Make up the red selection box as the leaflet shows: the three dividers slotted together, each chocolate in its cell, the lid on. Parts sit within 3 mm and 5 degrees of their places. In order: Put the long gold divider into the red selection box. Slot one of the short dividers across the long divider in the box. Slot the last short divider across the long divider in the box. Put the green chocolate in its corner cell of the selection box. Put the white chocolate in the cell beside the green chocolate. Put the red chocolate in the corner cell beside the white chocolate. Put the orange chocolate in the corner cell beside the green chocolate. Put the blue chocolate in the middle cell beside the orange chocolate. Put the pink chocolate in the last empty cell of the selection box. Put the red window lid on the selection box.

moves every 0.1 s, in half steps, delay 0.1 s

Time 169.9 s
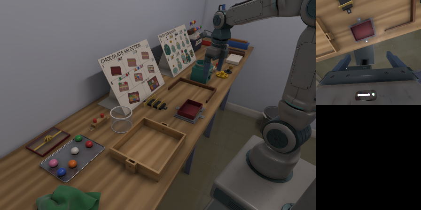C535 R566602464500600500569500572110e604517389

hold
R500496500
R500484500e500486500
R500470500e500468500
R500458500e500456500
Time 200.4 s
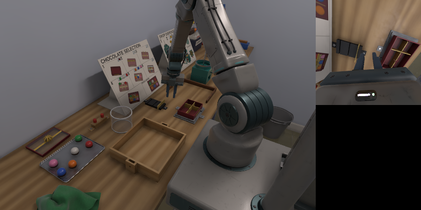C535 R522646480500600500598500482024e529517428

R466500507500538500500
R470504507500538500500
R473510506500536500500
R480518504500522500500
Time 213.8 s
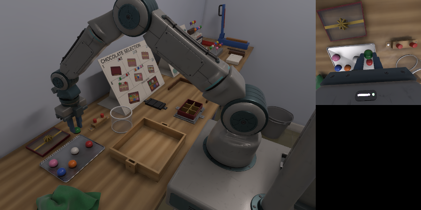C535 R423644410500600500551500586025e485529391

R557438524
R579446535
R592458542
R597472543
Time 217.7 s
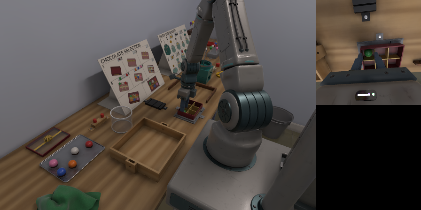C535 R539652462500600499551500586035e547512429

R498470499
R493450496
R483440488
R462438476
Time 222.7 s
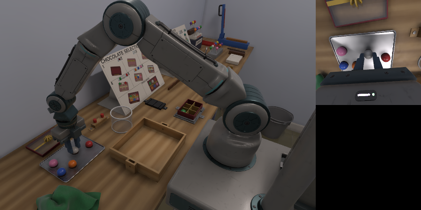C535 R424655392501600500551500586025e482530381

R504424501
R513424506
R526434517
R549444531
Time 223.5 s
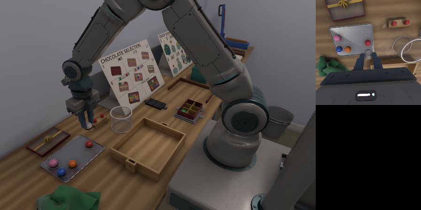C535 R441631402500600500551500586025e498511383

R590486560
R590490560
R590492560
R590494558
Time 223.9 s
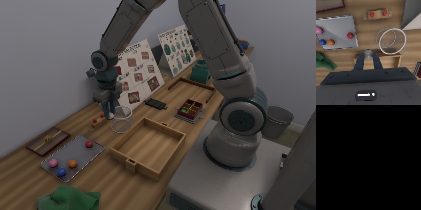C535 R460628415500600500551500586025e510504389

R590496558
R592498559
R591500561
R590500560
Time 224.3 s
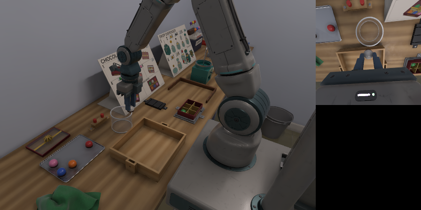C535 R479628427500600500551500586025e520500394

R590500560
R590500558
R592502559
R592502559
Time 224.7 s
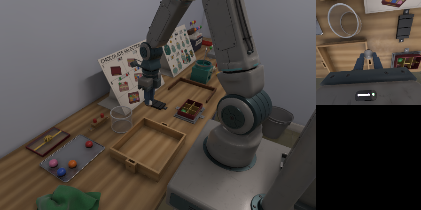C535 R500628441500600499551500586025e532498401

R591504561
R590506560
R590508560
R590510558
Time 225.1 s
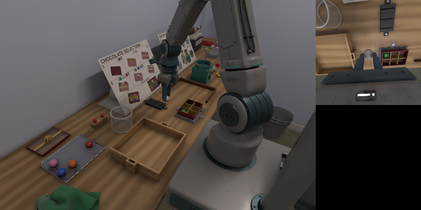C535 R517629452500600499551500586025e538498406

R590512558
R588520559
R584530556
R571542547
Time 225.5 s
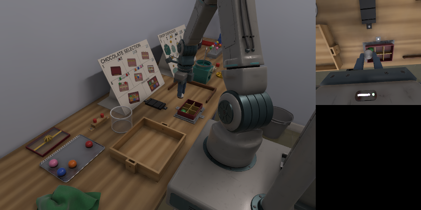C535 R536632465500600499551501586025e546501415

R554552535
R530552518
R510548508
R500542500
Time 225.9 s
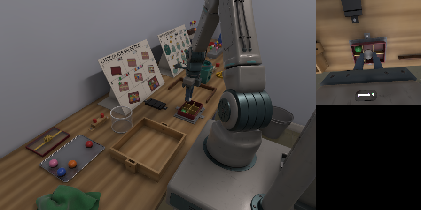C535 R545644471500600499551501586025e551509427

R498540499
R500536500
R500528500
R501516498
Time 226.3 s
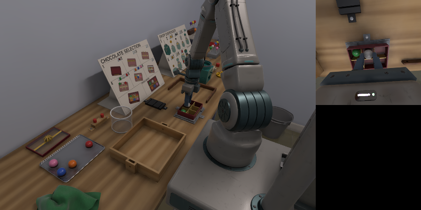C535 R545651471500600499551500586025e550513431

hold
hold
hold
R500500500500500500510
hold
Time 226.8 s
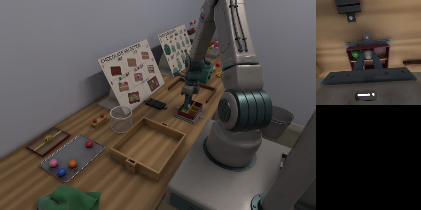C535 R545652471500600499551500586025e550515432

hold
hold
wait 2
R500484500
R498468499
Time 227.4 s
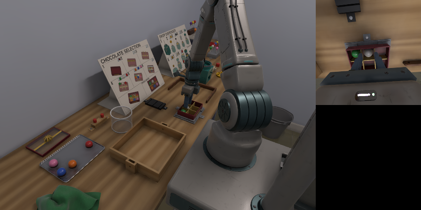C535 R545652471500600499551500586035e550515432

R491448495
R480436489
R458434475
R435442461
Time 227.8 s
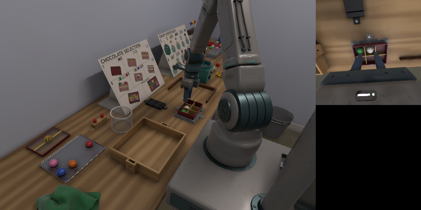C535 R542641469500600500551500586035e550508425

R417458451
R409470446
R405480443
R406484441
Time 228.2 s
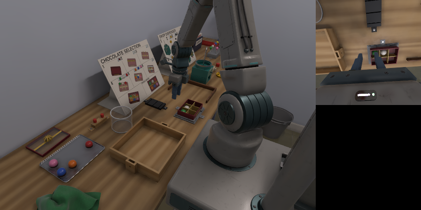C535 R525632459501600500551500586035e542501414

R406490441
R406494441
R406496441
R405496438
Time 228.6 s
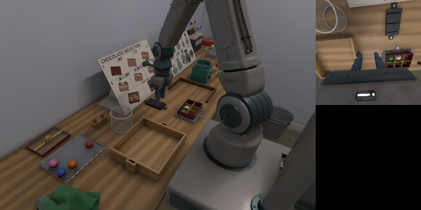C535 R505630446501600500551500586035e533499405

R405496438
R404498440
R406500441
R407502439
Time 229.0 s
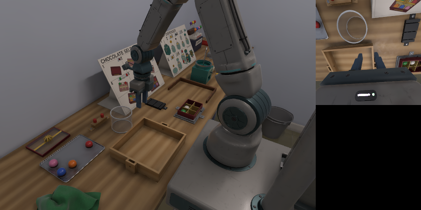C535 R483630432501600500551500586035e521500397

R407504439
R406504441
R406506441
R406508441
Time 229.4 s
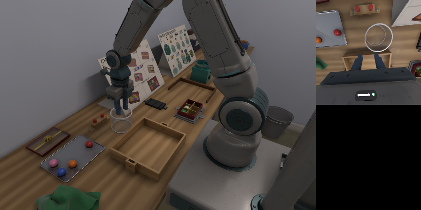C535 R465631420501600500551500586035e514503393

R408514441
R407522443
R413536445
R424550451
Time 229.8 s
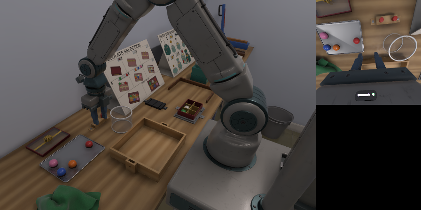C535 R446634408501600500551500586035e502509387

R448562468
R470566483
R487556494
R497540497
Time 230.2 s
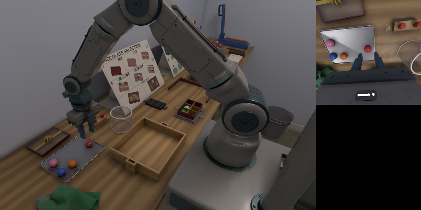C535 R436647402501600500551499586035e490520385

R500520500
hold
hold
hold
